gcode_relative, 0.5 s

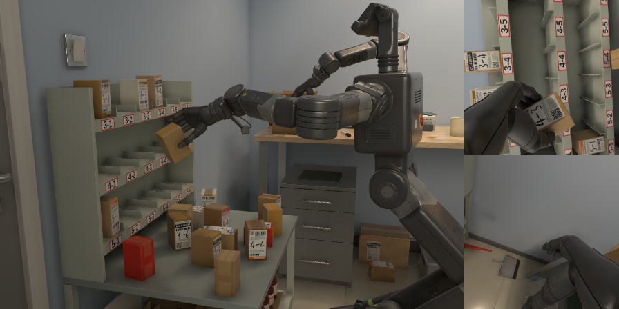R 416 -282 1070, 0 0 -100, 100 0 0, 96, tips 15 -12 123, 21 106 124, 4 106 125, -13 107 122, -28 104 102. L 498 506 1033, 40 67 -62, -90 42 -12, 45, tips 15 -15 124, 21 -75 125, 4 -75 125, -13 -74 121, -28 -73 109. Base. Camera -276 1476 1237, 51 -84 -19, -86 -51 -1

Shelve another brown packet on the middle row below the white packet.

T2 G91 G1 X19.3 Y-1.2 Z1.8 A8.7 B-3.5 C-19.1 S29.9
